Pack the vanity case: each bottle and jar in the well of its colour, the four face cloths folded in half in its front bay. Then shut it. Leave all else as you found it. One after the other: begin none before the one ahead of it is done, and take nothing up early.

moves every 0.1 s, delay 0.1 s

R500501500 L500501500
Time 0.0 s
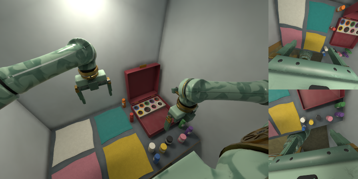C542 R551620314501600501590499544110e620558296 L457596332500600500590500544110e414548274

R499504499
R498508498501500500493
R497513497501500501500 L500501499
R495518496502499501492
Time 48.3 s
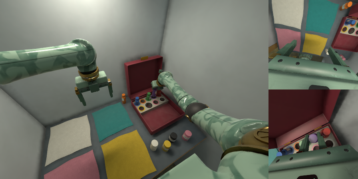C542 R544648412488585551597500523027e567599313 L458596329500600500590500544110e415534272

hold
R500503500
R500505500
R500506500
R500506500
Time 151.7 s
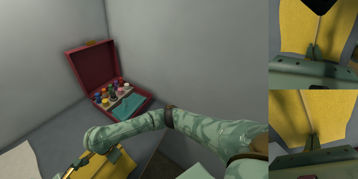C542 R477647290509599510424500565007e539599310 L449647258515597517576500435007e378564233

hold
R500503500501500500497
hold
R501503500500500500504
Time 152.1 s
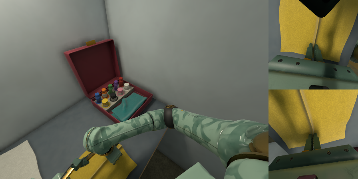C542 R477647290509599511424500565005e539599310 L449647258515597517576500435007e377564233

hold
R500503500500500499497
hold
R501503500500500500504
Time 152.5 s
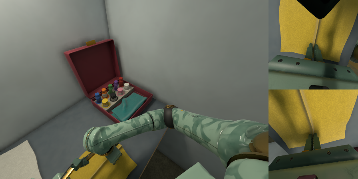C542 R477647290509599511424500565005e539599310 L449647258515597517576500435007e377564233

hold
hold
R500501500 L500501500
hold
hold
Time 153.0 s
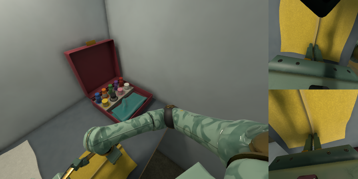C542 R477647290509599511424500565007e539599310 L449647258515597517576500435007e377564233

hold
hold
R500502500500500500497 L500502500500500500497
hold
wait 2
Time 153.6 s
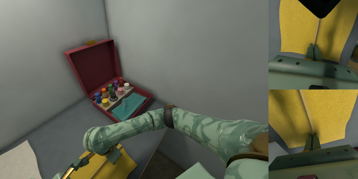C542 R477647290509599511424500565004e539599310 L449647258515597517576500435004e377564233

L500502500500500500497
R500502500500500500497
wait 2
R500497502 L500497501
R500492503 L500492503
R500487505 L499487505
R500484506 L499484505
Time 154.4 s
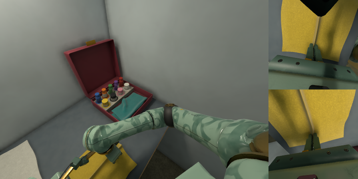C542 R477644291509599510424500565004e539596312 L449644259515597517576500435004e377561233

R500483507 L498483506
R500483507 L498483506
R500482507 L499483506
R500482508e497484509 L499483506
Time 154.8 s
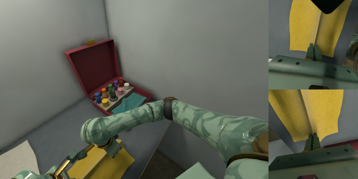C542 R476635294509599510424500565004e537590316 L449635262515597518576500435004e376555233

R499483508e497485508 L499482506
R499483507e497483509 L498482506
R499482507e497482509 L498483506
R499482508e497482508 L498483507
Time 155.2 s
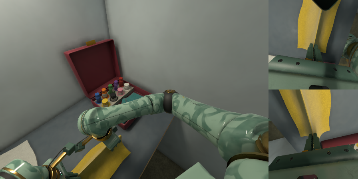C542 R476628297508599510424500565004e536583320 L448628265515597518576500435004e376548233

R499483509e498482508 L498483507
R499483510e498482507 L498483508
R498481512501500500500e499481507 L498481510500500501500
R497479514502500501500e499480507 L497479511500499502500
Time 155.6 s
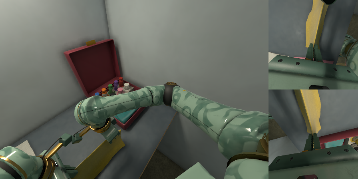C542 R475620301508599510424500565004e536576323 L447620268515597518576500435004e377540233

R497478515502499501500e499481507 L496478513501499502500
R496478517502499501500 L495478514
R495478518502499501500 L495478515501499502500
R496479518502499501500 L496478515501499502500
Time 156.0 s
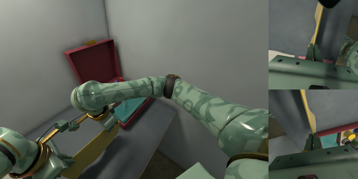C542 R473608308506599513423496564004e536568325 L445608275512597520577503436004e378532233

R497480519 L497480516501499502500
R498481520502500501500 L498481518
R499484523502500501500e506483505 L499484521501499502500
R502488526502499501500e509487504 L502488523
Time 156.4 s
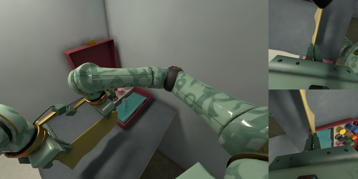C542 R472600315505599514423495564004e537562327 L444601282511597521577505437004e380526235

R505492529502499502500 L505492526501499502500
R507496531503499502500 L507496528502499502500
R509500531503500501500 L508499530502500502500
R509501532503500501500 L509501530502500502500
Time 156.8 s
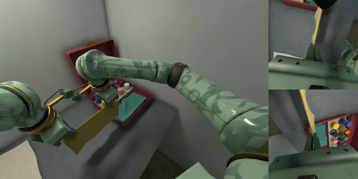C542 R473597327502599516422491562004e542562328 L446597294508597523578508438004e386525243

R509501532 L510501530
R510501532502500501500 L510501530502499501500
R510502532503500502500e509512499 L510501530502499502500
R510501531e508512498 L509501530502500502500
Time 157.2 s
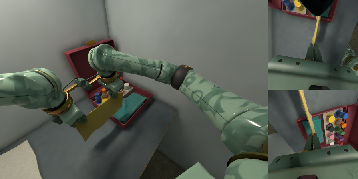C542 R477597340501598518422489562004e546566328 L451597307506597525578511438004e394526252

R510501531502500501500 L509501530502500502500
R509501531503500501500 L509501529
R509501531503499501500 L510502529502499502500
R510501531503499501500 L510502530
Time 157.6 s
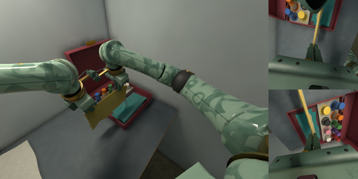C542 R481597354499598520422486562004e548569327 L455597320504596526578513438004e402528260

R510501531503500501500 L510501530502500501500
R510501531503500501500 L509501530503500502500
R509501530 L509501530
R509500530503500502500 L509501530502499502500
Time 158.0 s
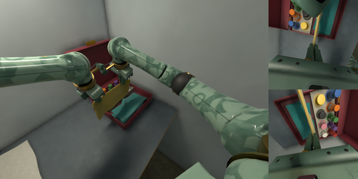C542 R485597367497598522422484561004e548571327 L459597333502596528578516439004e411531267

R509500531 L509501529
R509501530503500501500 L509502528502499502500
R507500525503500501500 L508502524503499502500
R506500521503499502500 L506502520503500502500
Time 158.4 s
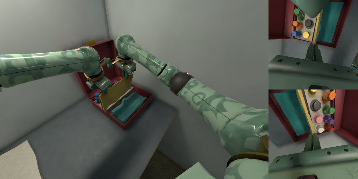C542 R489598380496597524422482560004e546570327 L463597346500595530578518440004e422535272

R505502517503500502500 L504503516502500502500
R504505514 L503506513
R502508511502500501500 L502509511501500502500
R501511509 L501512508
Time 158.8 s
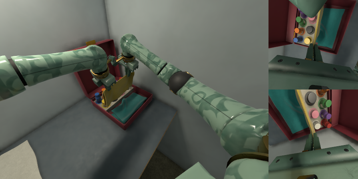C542 R491599387494596526423479560004e545570327 L465599353499595531578520440004e428539275

R500514505502500501500 L500514505501499502500
R499514502 L499515502502499502500
R499513501502500501500 L498514500
R499511500 L498513499501500501500
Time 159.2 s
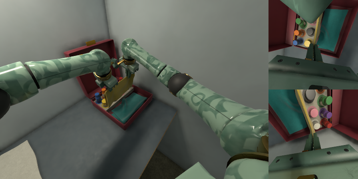C542 R491604389493596527423477559004e546572326 L465604355497594533577523441004e430542276

R499507499501500501500 L498508500
hold
hold
R500500500
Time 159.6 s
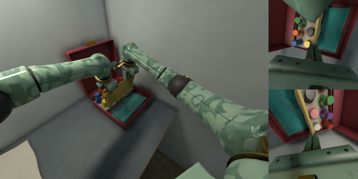C542 R491607389492596528423476559004e546573326 L465606355497594533577523441004e430543276

L499502499500500501500
hold
hold
hold
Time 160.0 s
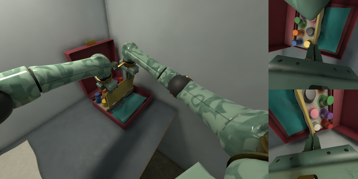C542 R491607389492596528423476559004e546573326 L465607355497594533577524441004e430543276

hold
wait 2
R501504498 L501504498e501496500
R503509497 L502508497
R504512497 L503511496
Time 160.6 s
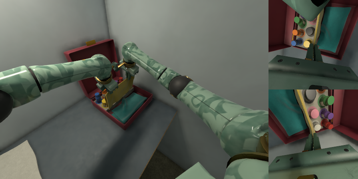C542 R491608389492596528423476559004e547574326 L465608355496594534577524441004e430542276

R505513497 L504513495
R506513495 L505514495
R507513495 L506513495
R507511495 L507512494
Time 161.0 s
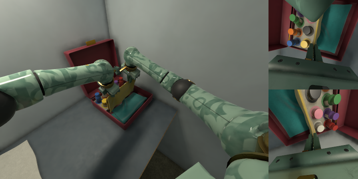C542 R494613387492596528423476559004e551578324 L467613353497594533577524441004e431545276

R508511494501500501500 L508511493501500501500
R509510493 L509510492
R509509492 L509509492
R509509493500500501500 L509510492500500501500
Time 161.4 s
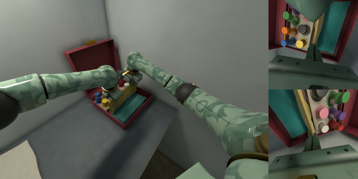C542 R497617384491595529423475559004e556582323 L471617350496594534577525441004e431546276

R509511493 L508510492
R509511493 L508511492
R509511493 L509511492
R509512493 L509512493
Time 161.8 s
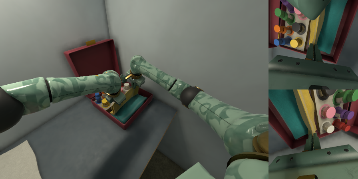C542 R501621381490595529423475559004e561585321 L475622347495594534577525441004e433547277

R509512493 L509512493
R509512493 L508512492
R509512493 L508511492
R509512493 L508512493
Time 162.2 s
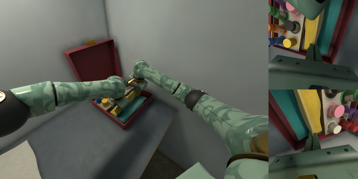C542 R505627378491595529423475559004e566588319 L479627344495594534577525441004e435549277

R508512494 L508512493
R508513494 L508512493
R508512494 L508512493
R508511494e508507493 L507512493
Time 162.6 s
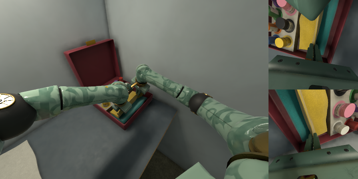C542 R508631376491595529423475559004e570590317 L482631342496594534577525441004e437552277

R507511494 L506511494
R506511494 L506510494e502508500
R506510495 L506510495e501510499
R506509496 L506510495500500500500
